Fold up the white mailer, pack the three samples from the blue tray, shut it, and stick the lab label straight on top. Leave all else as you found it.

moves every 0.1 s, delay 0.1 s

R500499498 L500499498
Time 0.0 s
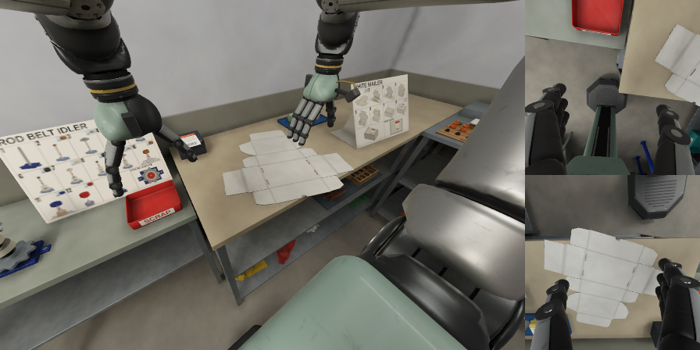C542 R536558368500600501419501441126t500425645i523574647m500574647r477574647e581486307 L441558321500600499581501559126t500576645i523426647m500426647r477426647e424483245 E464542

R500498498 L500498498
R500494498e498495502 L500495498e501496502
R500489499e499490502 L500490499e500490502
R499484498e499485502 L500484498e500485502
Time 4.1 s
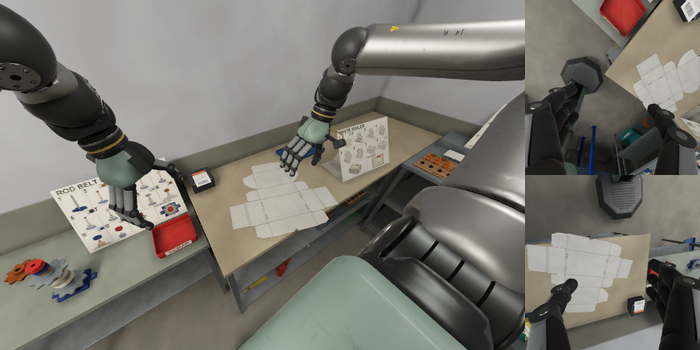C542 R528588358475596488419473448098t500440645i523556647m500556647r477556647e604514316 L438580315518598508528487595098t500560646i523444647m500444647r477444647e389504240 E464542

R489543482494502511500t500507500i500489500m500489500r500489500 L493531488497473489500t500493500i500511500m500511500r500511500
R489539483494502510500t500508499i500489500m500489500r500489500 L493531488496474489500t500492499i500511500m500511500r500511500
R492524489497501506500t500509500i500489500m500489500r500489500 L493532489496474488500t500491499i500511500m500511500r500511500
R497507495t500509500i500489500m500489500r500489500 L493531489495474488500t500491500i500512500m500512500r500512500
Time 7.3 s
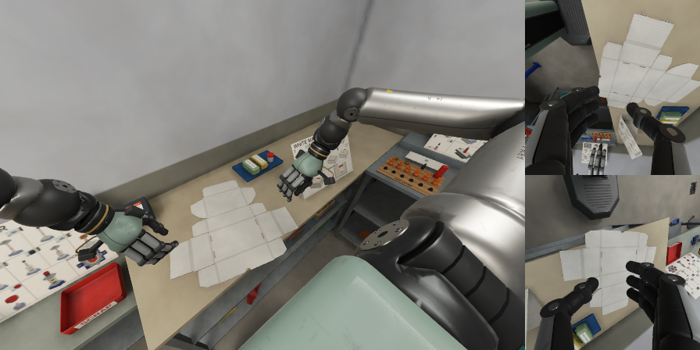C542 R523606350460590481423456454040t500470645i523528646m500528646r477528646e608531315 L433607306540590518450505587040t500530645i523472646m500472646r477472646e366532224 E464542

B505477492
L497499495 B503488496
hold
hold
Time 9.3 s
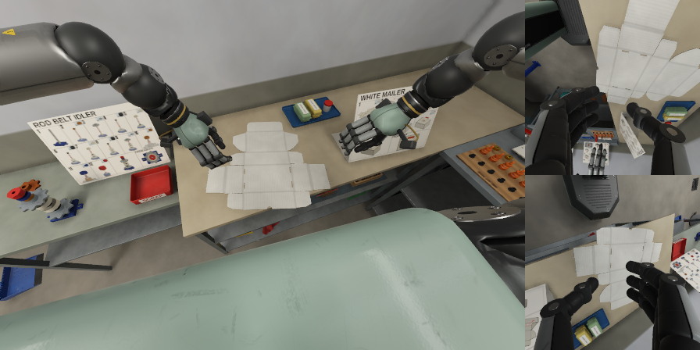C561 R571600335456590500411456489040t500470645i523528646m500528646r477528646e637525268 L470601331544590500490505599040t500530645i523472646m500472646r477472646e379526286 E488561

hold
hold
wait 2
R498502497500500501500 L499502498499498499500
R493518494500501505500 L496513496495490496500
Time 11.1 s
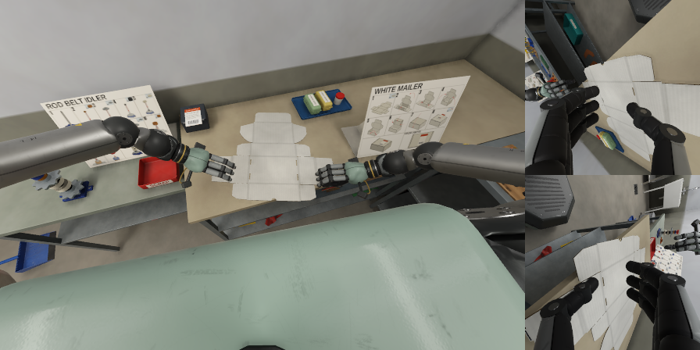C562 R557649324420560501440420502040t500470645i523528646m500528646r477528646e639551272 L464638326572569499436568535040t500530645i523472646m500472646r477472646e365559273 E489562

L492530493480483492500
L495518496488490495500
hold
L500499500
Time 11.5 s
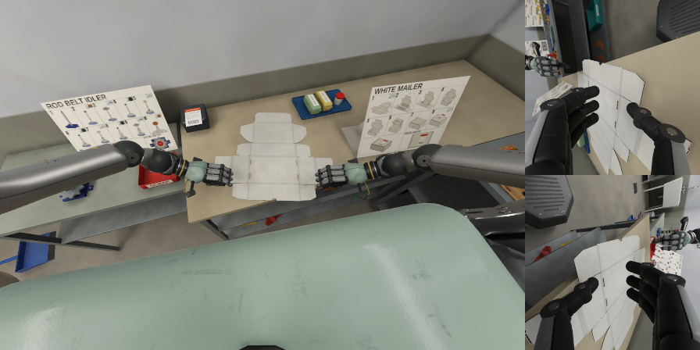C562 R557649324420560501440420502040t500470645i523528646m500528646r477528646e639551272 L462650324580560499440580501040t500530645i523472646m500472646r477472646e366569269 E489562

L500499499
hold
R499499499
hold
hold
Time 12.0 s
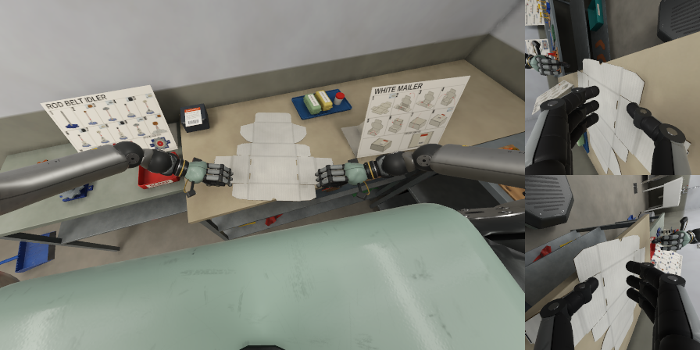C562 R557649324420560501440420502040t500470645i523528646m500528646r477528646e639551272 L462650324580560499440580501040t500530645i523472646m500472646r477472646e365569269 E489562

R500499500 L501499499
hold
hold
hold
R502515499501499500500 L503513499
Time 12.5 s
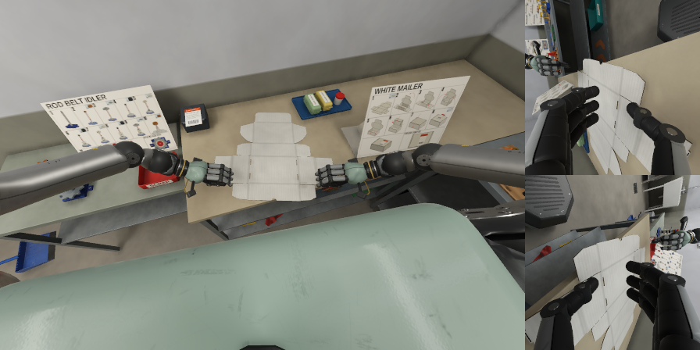C562 R557649324420560501440420502040t500470645i523528646m500528646r477528646e639551272 L462650324580560499440580501040t500530645i523472646m500472646r477472646e365569269 E489562

R504527499 L506525499
R503520499 L505519499
hold
R500500498
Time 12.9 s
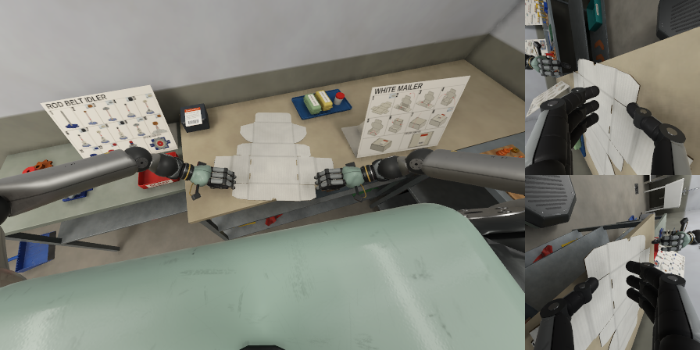C562 R558657324420560501440420501040t500470645i523528646m500528646r477528646e638557273 L464657324580560499440580500040t500530645i523472646m500472646r477472646e368573271 E489562

hold
hold
hold
R497507499 L501507499e504501506
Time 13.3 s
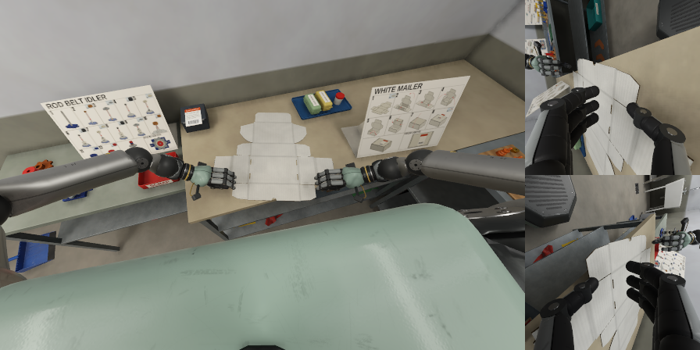C562 R559657324420560501440420501040t500470645i523528646m500528646r477528646e638557273 L464657324580560499440580501040t500530645i523472646m500472646r477472646e368573271 E489562

R495514499500501500500 L502513499
R493515498 L503513498
R493512498 L505510498501501499500
R492506498 L506506498
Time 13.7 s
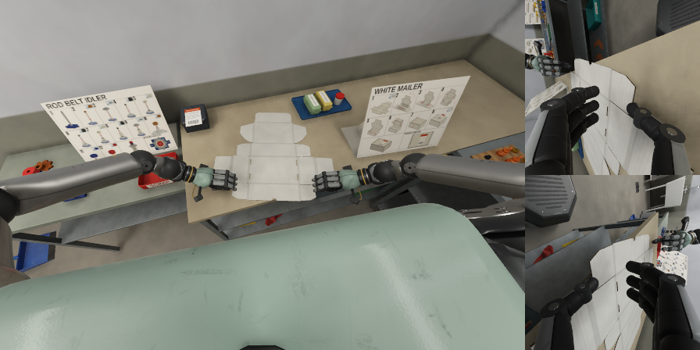C562 R557662324420560501440420501040t500470645i523528646m500528646r477528646e637562274 L465661324580560499440580501040t500530645i523472646m500472646r477472646e369574273 E489562

R492500499 L506501499500500501500
R493494500500500497500 L506495499500499504500
R493489499500500494500 L506489499500500506500
R490485499500500491500 L509485499500500509500t500498500
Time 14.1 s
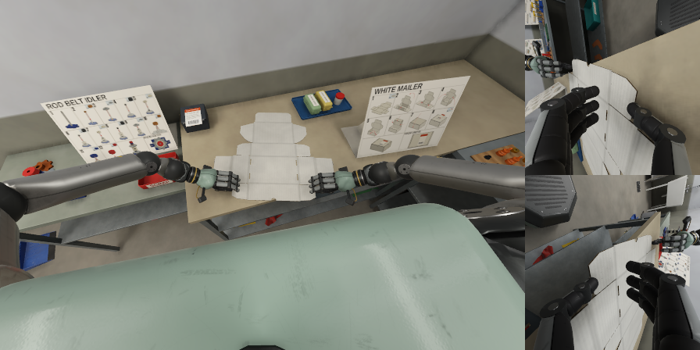C562 R554663324421562501438421501041t500469645i523528646m500528646r477528646e637563274 L467663324579562499438579501041t500531645i523472646m500472646r477472646e370575274 E489562

R488483499500500489500 L512483499500500511500t500497500
R485482499500500489500t500504499 L515483498500500511500t500495500
R482484499500499489500t500505499 L518483498500501511500
R480486499500499490500t500507499 L520485498501501510500t500493499
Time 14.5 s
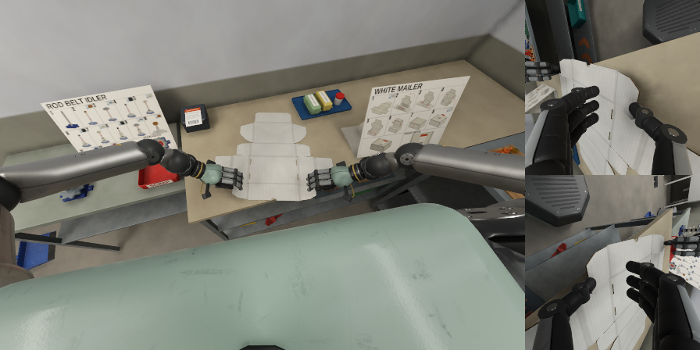C562 R550656324434575502425434502045t500466645i523528646m500528646r477528646e637559275 L471656324566575499425566501044t500534645i523472646m500472646r477472646e373568281 E489562

R481489499500500491500t500508499 L519489498501500509500t500492499
R496499499500500488500t500508499 L504500499500500512500t500491499
R511511498500499484500t500508500 L488512499500500515500
R514518499500499482500t500503500 L484518499500500518500t500497500e517491519
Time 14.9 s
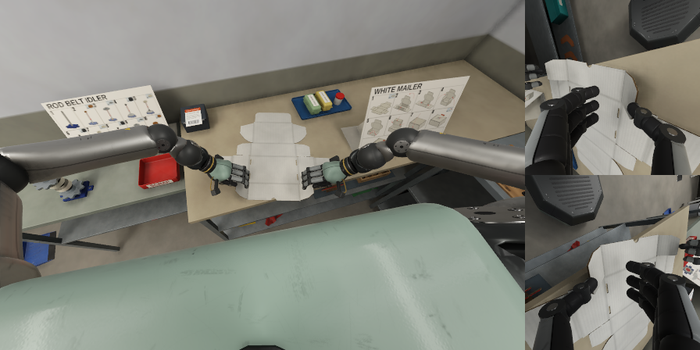C562 R548655324450587501413450502039t500472644i523528646m500528646r477528646e635564279 L474654324550587499413550502038t500528645i523472646m500472646r477472646e379564289 E489562

R509520498500500482500t500499500 L489519499500500519500t500502500e525493524
R505521498500500481500t500497500 L494521499501500519500e533498527
R503520499500500482500 L497520498501500518500t500503500
R501512500500500488500 L498512499500500511500
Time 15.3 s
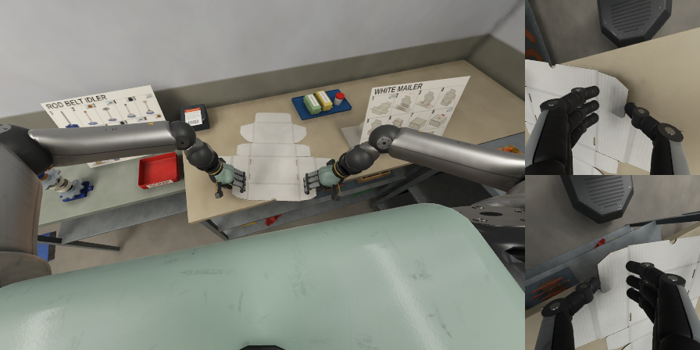C562 R552663323472596501404472502038t500472644i523528646m500528646r477528646e630573285 L469662324527596500404527502038t500528645i523472646m500472646r477472646e388563296 E489562

L499503499500500504500
hold
hold
hold
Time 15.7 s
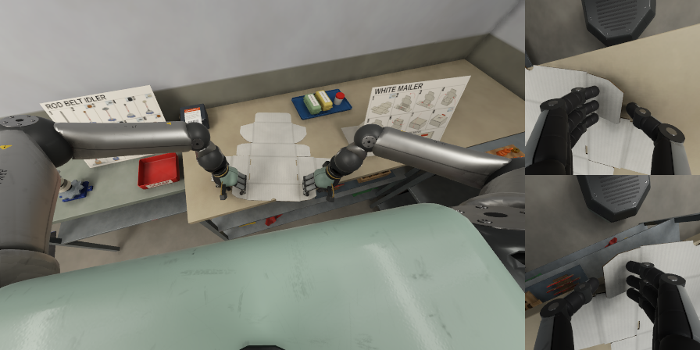C562 R553666323482598500402482502040t500471644i523528646m500528646r477528646e626578288 L469665324518598500402518502039t500529645i523472646m500472646r477472646e393563300 E489562

hold
L500500500
hold
R495501499500500498500 L504501499500500502500
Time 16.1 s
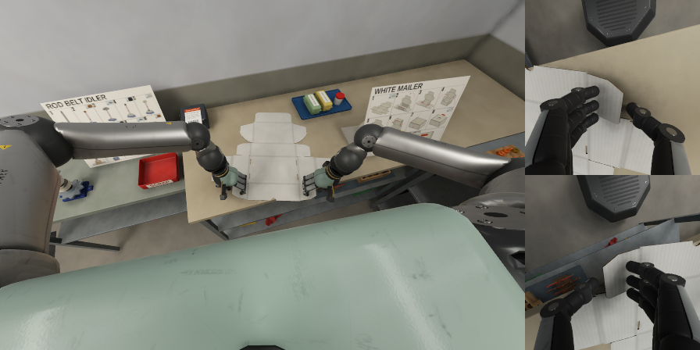C562 R553666323482598500402482502040t500471644i523528646m500528646r477528646e626578289 L469665324518598500402518502039t500529645i523472646m500472646r477472646e393563300 E489562

R487504500500500494500 L512503500500500506500
R480502502500500493500e474516528 L519501500500500507500
R477494502500500495500e476506530 L523494500500500505500
R476487500501500499500e483497524 L524487499500500500500
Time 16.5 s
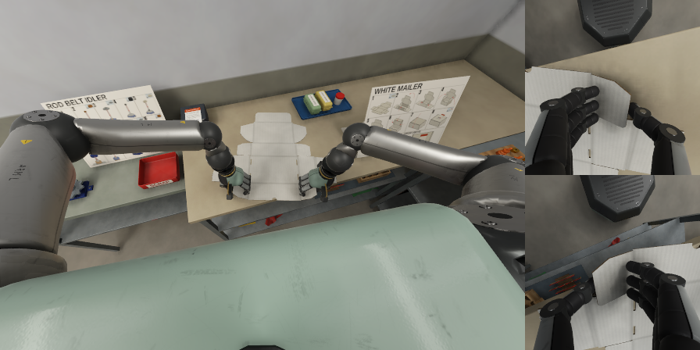C562 R548667324489599500401489502040t500470644i523528646m500528646r477528646e620583295 L473666324511599499401511502040t500530645i523472646m500472646r477472646e402564305 E489562

R473483498501500504500e490491518 L526483498500500495500
R472485497500500509500t500501500e499490509 L525485497500500491500
R474490498500500514500t500501501e508493495 L524490498500500486500t500498500
R479496499500500517500e515498482 L520496498500500483500
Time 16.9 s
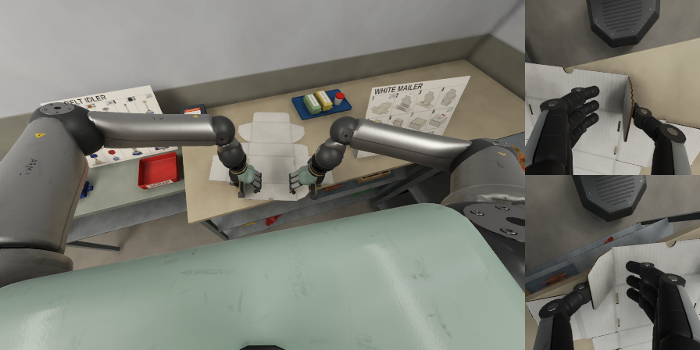C562 R537661324483599501401483502041t500469645i523528646m500528646r477528646e616579302 L484660324517599499401517502041t500531645i523472646m500472646r477472646e406562307 E489562

R483500499500500519500t500502500e517500476 L516501499500500481500
R486506499500500519500t500503500 L513507499500500481500t500497500
R487512499500500519500 L510512499500500482500
R492503500501500516500 L505503499500500484500t500497500
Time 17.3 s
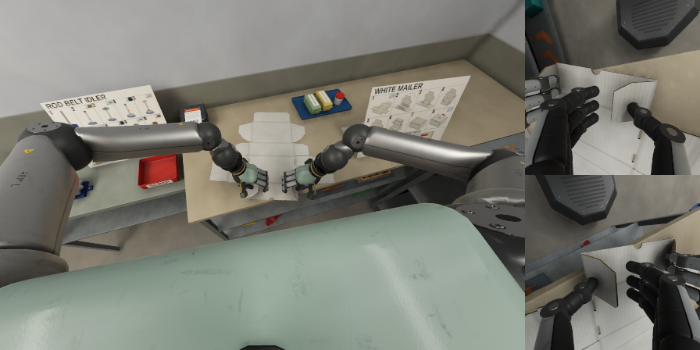C562 R529662324458591501409458502040t500470645i523528646m500528646r477528646e623579293 L493660324542591499409542502041t500531645i523472646m500472646r477472646e397570301 E489562

R500481500501500512500 L498481499500500487500
R508464499501500511500 L491463500500500489500e473489484
R516457499500500512500 L483456501500500489500e468481481
R522465508500502511500t500499500 L478465508501499489500t500501500
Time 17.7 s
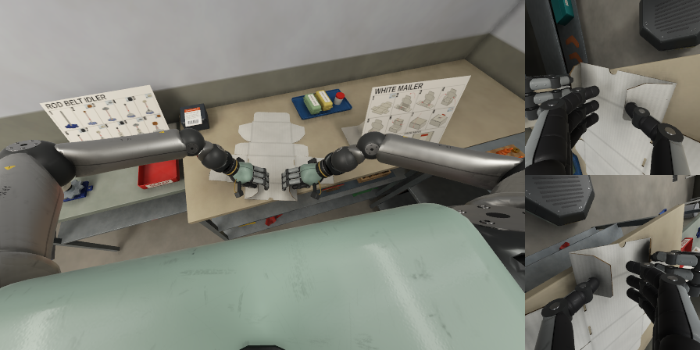C562 R528655325441581502419441501039t500471645i523528646m500528646r477528646e630572285 L493654324559581499419559502038t500528645i523472646m500472646r477472646e387572293 E489562

R524480523501504508500 L475480524501496491500t500502500
R525494536502506506500 L475494538501494493500
R526501545502507506500 L474501546502493494500
R526504546502507506500 L475503547502493495500
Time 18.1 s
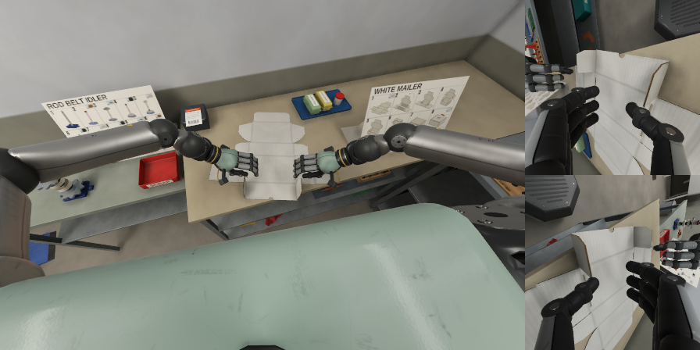C562 R540645337430571508429430505040t500471645i523528646m500528646r477528646e635562280 L482644337570571505429570498039t500529645i523472646m500472646r477472646e378569286 E489562

R525504545502508505500 L475503545502493495500e504502504
R525505543502509504500 L477505544502491495500
R521507540502510504500 L479508540503489496500
R518512537503513503500 L481512537503487497500
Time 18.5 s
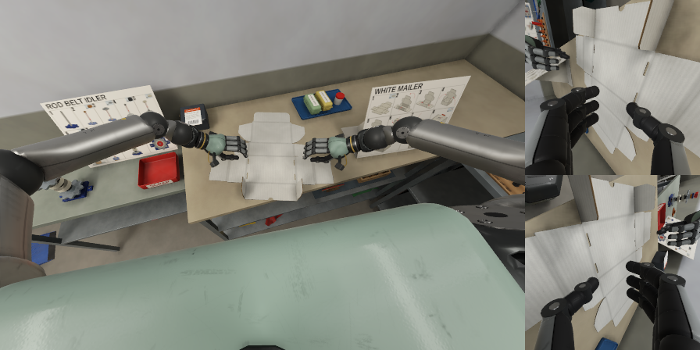C562 R550647354427566517435425510040t500471645i523528646m500528646r477528646e634565281 L473646355574566513434575492040t500530645i523472646m500472646r477472646e379570286 E489562

R515516534504516502500 L484515535504485498500
R512518532504517502500 L488518532504483498500
R511520531504518502500 L489520531504482498500
R508516522503514501500 L491516523504486498500
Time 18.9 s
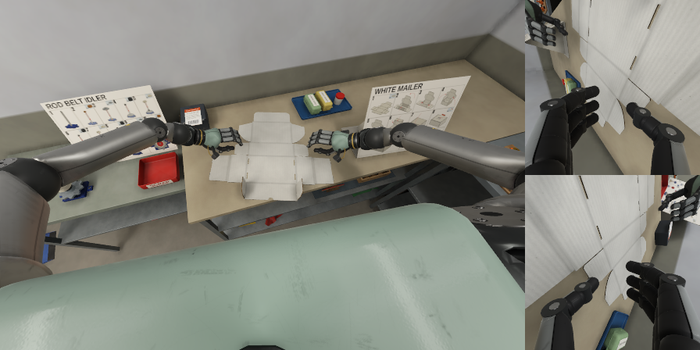C562 R558655373431561538442421521040t500471645i523528646m500528646r477528646e631573283 L466654373571562535441578481040t500530645i523472646m500472646r477472646e382579285 E489562

R503508510502508500500 L495508510502493499500
hold
hold
hold
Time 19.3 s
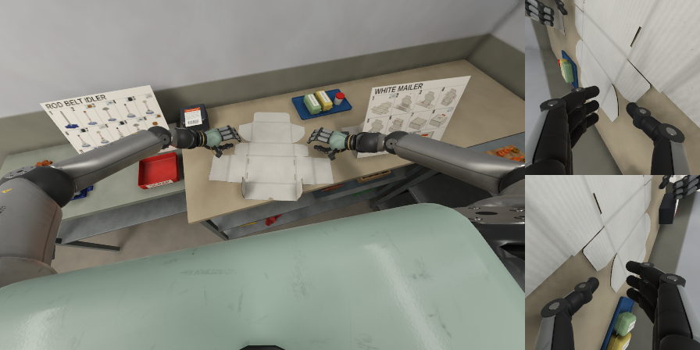C562 R560658377435560546445420525040t500471645i523528646m500528646r477528646e630575283 L464657378568560543444580477040t500530645i523472646m500472646r477472646e383582285 E489562

hold
hold
R494505499 L499507500
R489511499 L498514501e509504506
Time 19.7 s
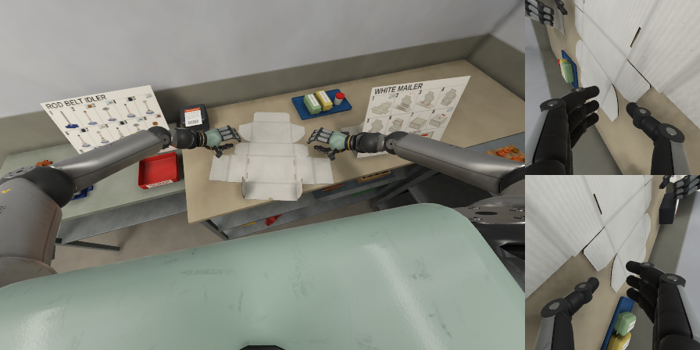C562 R559659377435560546445420525040t500471645i523528646m500528646r477528646e630576283 L464658378568560543444580477040t500530645i523472646m500472646r477472646e384582285 E489562

R488512499500501500500 L499515501
R490509499 L502511501501501500500
R491504498 L505506499
R492499499 L506501498500500501500
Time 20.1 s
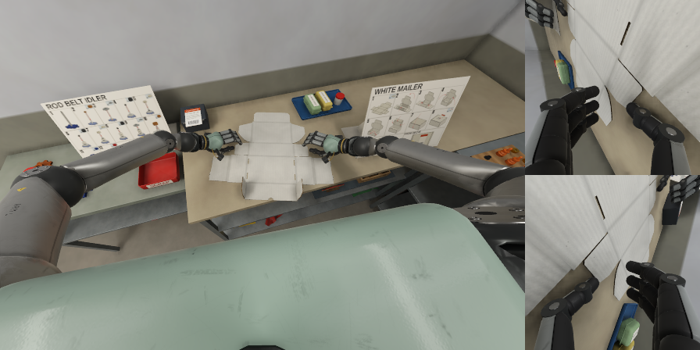C562 R554664377435560547445420526040t500471645i523528646m500528646r477528646e628580284 L465664379568560542444580478040t500530645i523472646m500472646r477472646e387584286 E489562

R493494500498500497500 L506494499498499503500
R491488500497500495500 L508488499497499505500
R489484500495500493500 L510484500496500507500t500498500
R487483500494501491500t500504499 L513483500494500509500t500496499
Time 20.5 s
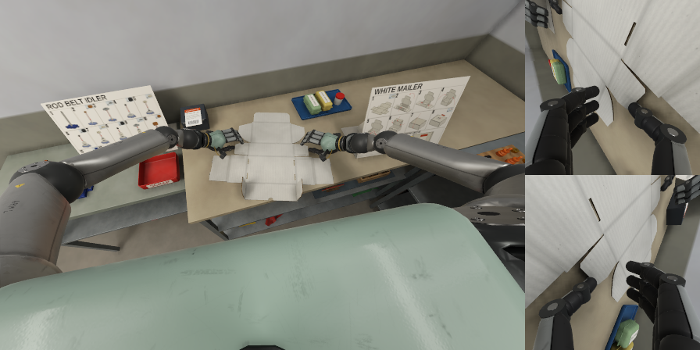C562 R553662378439565545441425529044t500467646i523528646m500528646r477528646e628579285 L466661379563565542439575475043t500533645i523472646m500472646r477472646e387582288 E489562

R483482501494501490500t500505499 L517483500494499510500t500494499
R481484501494500491500t500507499 L519484499494499509500t500493499
R478485501494500492500t500508499 L522486498494500508500t500492499
R480489501494501492500 L521490498495500508500t500491499
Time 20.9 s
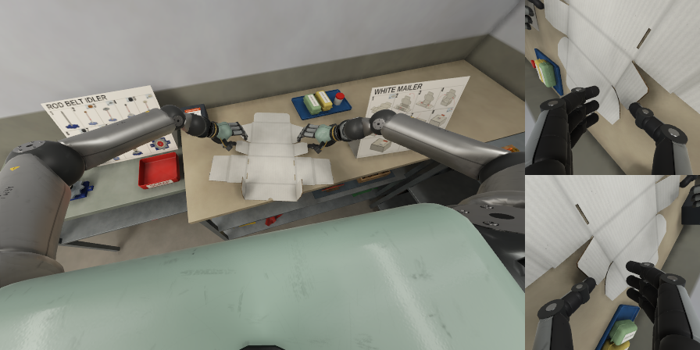C562 R548655379451578539430438536044t500466645i523528646m500528646r477528646e626576291 L471654380551578536428562468044t500534645i523472646m500472646r477472646e391574295 E489562

R495501501493501490500t500508499 L506502499493499510500
R511513502491501487500t500507499e484501522 L489514501491498513500t500493500
R515519503490502486500 L485520502491498515500
R511519502490502484500t500501500 L489519502491498517500t500499500
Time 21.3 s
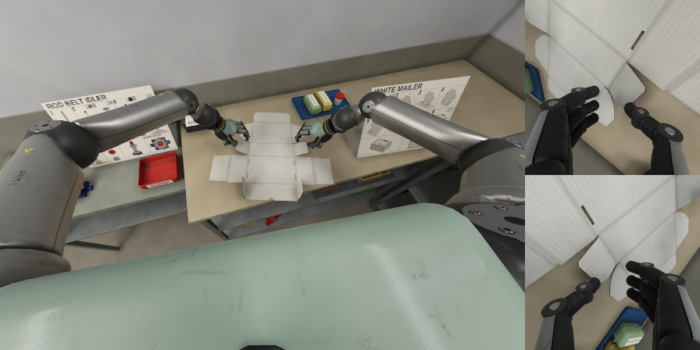C562 R549657379467589530422456544037t500474644i523528646m500528646r477528646e619577300 L470656380535589528419544461036t500526644i523472646m500472646r477472646e400568303 E489562

R506520500490502483500t500497500 L493520501491498517500t500504500
R503519500491502484500t500496501 L495518501492498516500
R501512500494501490500t500496501 L497511499495499510500
R500503499498500496500
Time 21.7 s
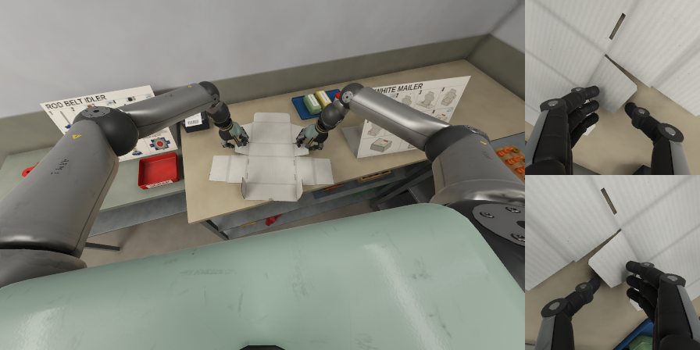C562 R552666379489598517416482551039t500472645i523528646m500528646r477528646e605580312 L467666381512598516413518455038t500528644i523472646m500472646r477472646e422567310 E489562

L498499498500500501500
R498497498
L500499498
hold
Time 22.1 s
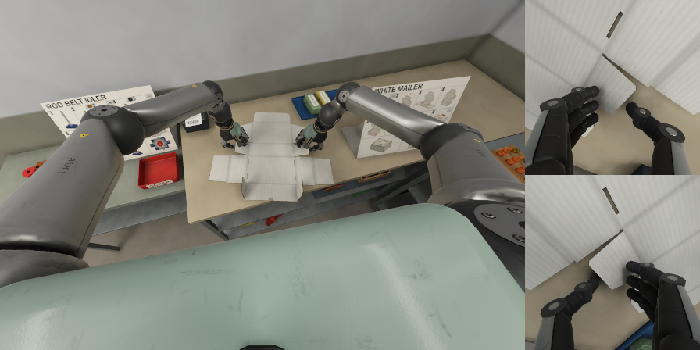C562 R552666379490598517415483550040t500471645i523528646m500528646r477528646e605580313 L467666381511598516412517455039t500529644i523472646m500472646r477472646e423567311 E489562

R498500499 L501500499
R490501498498500496500 L507503498498500504500
R482501498496501493500 L515504497497499507500
R477495499497501495500e473496520 L522498497498499505500
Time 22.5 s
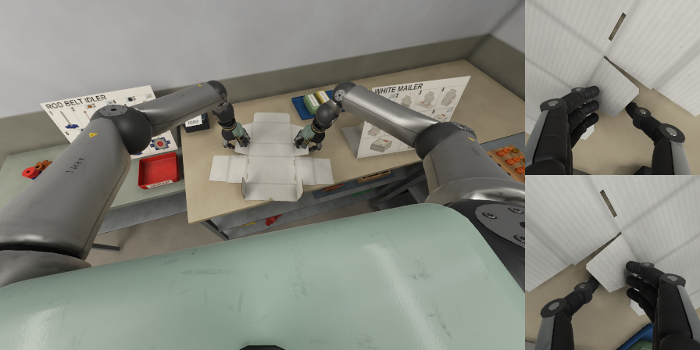C562 R550667379493599514415487551040t500471645i523528646m500528646r477528646e603580314 L469667381508599514412513455039t500529644i523472646m500472646r477472646e426567311 E489562

R477489499e483489516 L522490497
R474483498502500502500e491485512 L525484496501501498500t500500501e511492502
R471484497504499506500e498490506 L527484495503501494500e498493501
R472487497506499510500 L525487496506501489500t500499501
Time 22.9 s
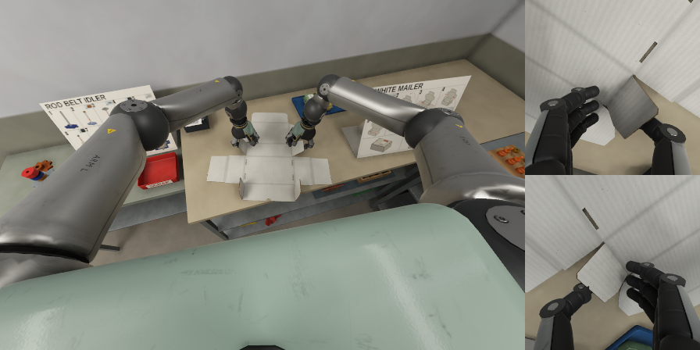C562 R540662379494599515415487551042t500469645i523528646m500528646r477528646e596576320 L479663380507599514412512455041t500531645i523472646m500472646r477472646e436565312 E489562

R475494496508499513500t500502499 L522494495507501486500
R480499497509499515500 L517499495508501484500
R484503497510498516500t500503499 L516503496509502483500t500496499
R487508497510498517500t500502500 L513509496509502483500
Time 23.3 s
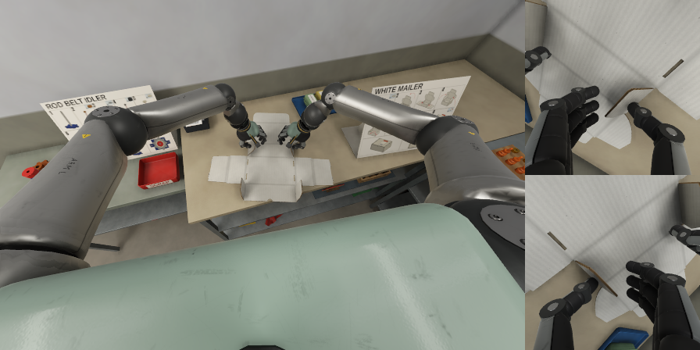C562 R530660379475593526419465547041t500470645i523528646m500528646r477528646e602578316 L489661379527593524416535459042t500532646i523472646m500472646r477472646e424567311 E489562

R489509497509499516500 L510510496508502484500t500496499
R495494497507499512500t500502500 L503494496507501487500t500497499
R501474497506499509500 L496474497505501491500
R509462497506499509500 L488462498504501491500e469489491
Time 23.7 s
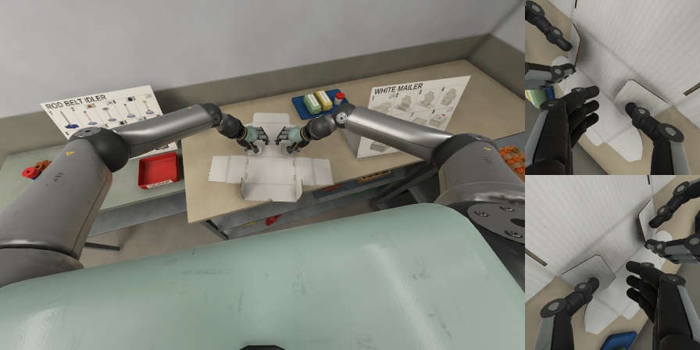C562 R526660378457583535427445540039t500471645i523528646m500528646r477528646e611581306 L493660378546583533424556466038t500528645i523472646m500472646r477472646e411576305 E489562

R517459496505499508500 L482459497504501491500e465486488
R525465490502496504500t500499500 L474465492502504495500t500502500
R530473484499492500500 L468473486499508500500
R535479480497489495500 L462479482497510505500
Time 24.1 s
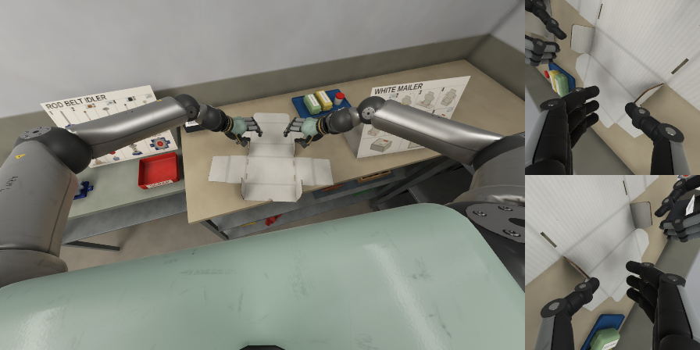C562 R535644376448577538430437533039t500471645i523528646m500528646r477528646e622573298 L484644377554577534428563471038t500528644i523472646m500472646r477472646e396570300 E489562

R538484477495488492500 L459483479495512508500
R539485475493487492500 L459485477494513509500
R538486476493488492500 L460486478494513508500e489472497
R523491485496492495500 L476491485496508505500e496481501
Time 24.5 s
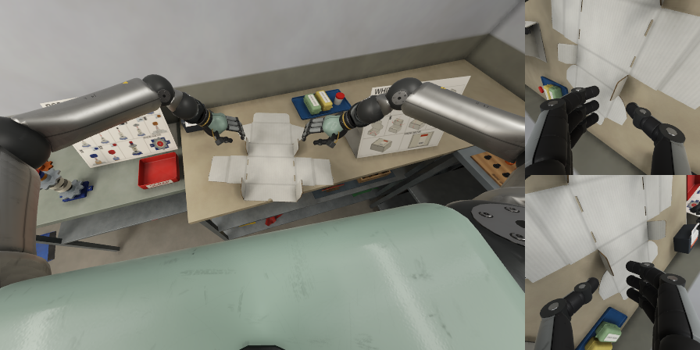C562 R553636364452585520418448523040t500471645i523528646m500528646r477528646e630561290 L465636366550585517417552483039t500529644i523472646m500472646r477472646e385557295 E489562

R507497494 L490497494e501493503
Le503499503
hold
hold
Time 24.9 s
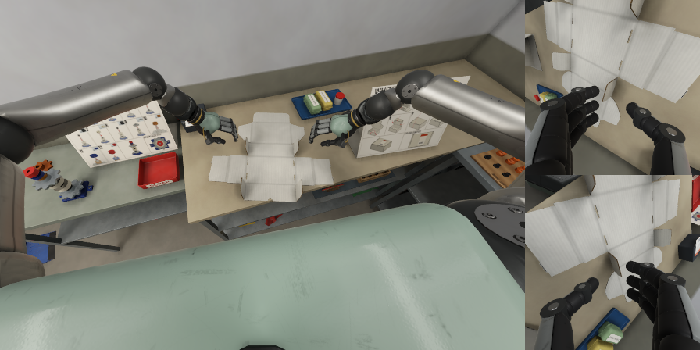C562 R555635363452586518417449522040t500471645i523528646m500528646r477528646e631560290 L463636365548586515415550484039t500529644i523472646m500472646r477472646e385555295 E489562

hold
R499498497
L499499498
hold
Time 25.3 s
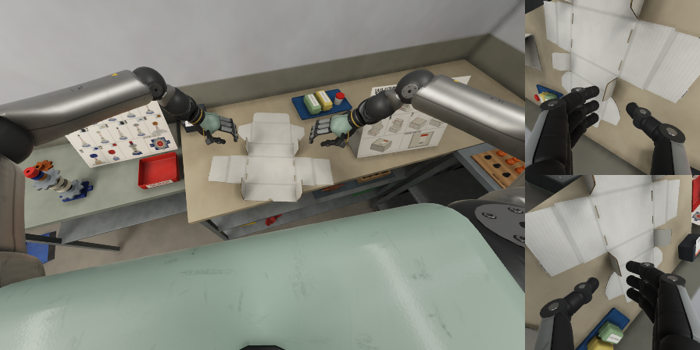C562 R555635363452586518417449522040t500471645i523528646m500528646r477528646e631560290 L463636365548586515415550484039t500529644i523472646m500472646r477472646e385554295 E489562

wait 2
Rt500493503i500511503m500507502r500511503
Rt500480505i500534502m500521504r500534502
Rt500463502i500553495m500536502r500553495
Rt500463499i500559482m500536498r500559482
